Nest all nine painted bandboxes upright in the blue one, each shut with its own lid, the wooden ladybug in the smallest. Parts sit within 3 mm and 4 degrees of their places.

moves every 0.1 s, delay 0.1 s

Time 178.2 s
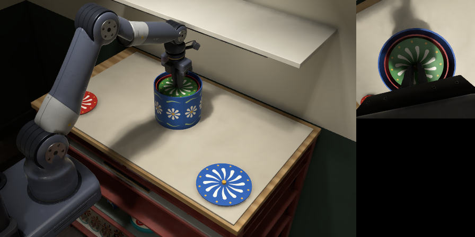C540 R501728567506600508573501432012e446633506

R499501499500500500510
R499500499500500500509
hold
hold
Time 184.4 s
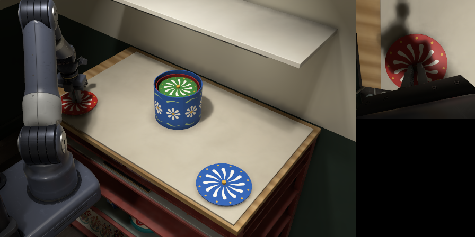C540 R400756584502600510597500476012e402633522

R530464497499504500500
R538464496498505500500
R543466495498506499500
R545469495499507499500
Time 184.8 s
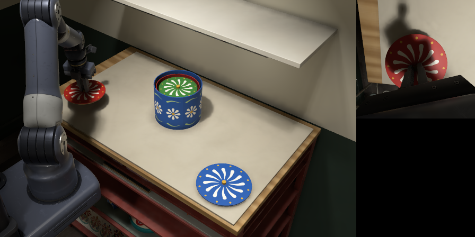C540 R414741583502600508595500469012e409627513

R546470495499507499500
R549471495499507499500
R549472494499507499500
R549473493499507499500
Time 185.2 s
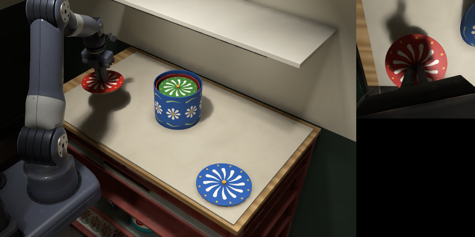C540 R434729581504600506592499460012e417624508

R549475492499507499500
R551478491500507499500
R551481490500507499500
R552485488500508499500
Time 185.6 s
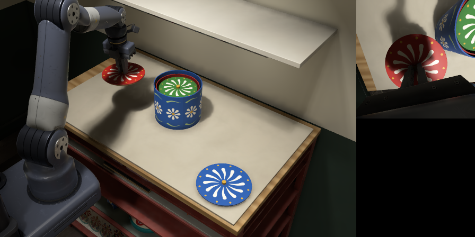C540 R455718578505600505587498450012e424623504

R552490487501508500500
R554494486501507500500
R553496486502507500500
R550499485502507500500
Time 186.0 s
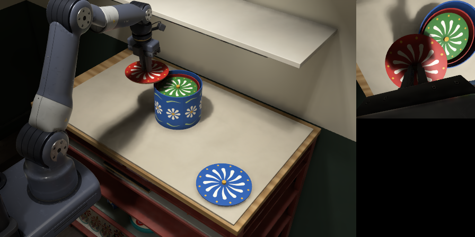C540 R475715574506600505582498442012e431625504

R547502485502507500500
R539506488501506500500
R530510491501504500500
R520512493501503499500
